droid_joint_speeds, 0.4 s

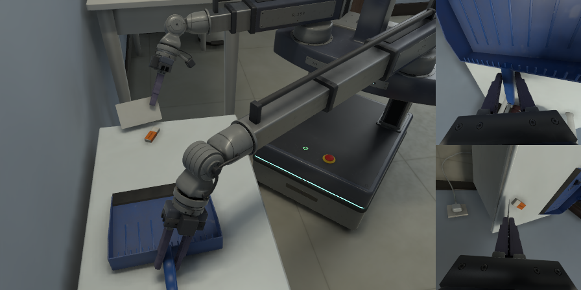R joints 35 42 51 33 -61 -4, 614 -424 568, 67 12 -74, 44 74 52, 1. L joints -14 213 216 -7 -60 67, 977 -38 539, 52 -2 -86, -66 62 -41, 28. Torso joints 254. Camera 1205 257 1215, -59 -43 -69, -59 81 0

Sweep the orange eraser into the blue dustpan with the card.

[-0.20, 0.000, 0.000, -0.31, 0.11, 0.21, 1.00, 0.00, 0.000, 0.000, 0.00, 0.00, 0.00, 0.72, 0.000]
